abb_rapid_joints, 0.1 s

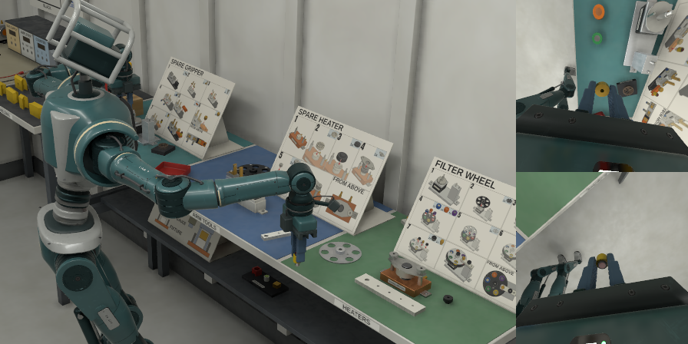R joints 90 75 -81 64 -94 98 -11, 438 -598 173, 0 0 -100, 1 -100 0, 20. L joints 103 114 -91 109 -92 102 97, 239 570 169, 1 1 -100, 98 22 1, 23. Torso joints 443. Base. Camera -252 -2197 1193, 31 85 -42, 94 -34 1
T_ROB_R: MoveAbsJ [90.1,75.0,-81.5,64.4,-93.5,97.7,-11.3], vmax, fine, tool0;
T_ROB_R: g_MoveTo 19.6;
T_ROB_L: MoveAbsJ [103.4,113.7,-91.1,108.7,-92.2,101.6,97.2], vmax, fine, tool0;
T_ROB_L: g_MoveTo 23.4;
Set_torso [443.2];
Set_base [0.0,0.0,0.0];

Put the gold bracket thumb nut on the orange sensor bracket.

T_ROB_R: MoveAbsJ [90.0,75.0,-81.5,64.4,-93.5,97.5,-11.3], vmax, fine, tool0;
T_ROB_R: g_MoveTo 0.4;
T_ROB_L: MoveAbsJ [103.4,109.2,-88.5,113.7,-88.2,104.1,107.4], vmax, fine, tool0;
T_ROB_L: g_MoveTo 0.4;
Set_torso [444.2];
Set_base [0.1,0.2,0.0];
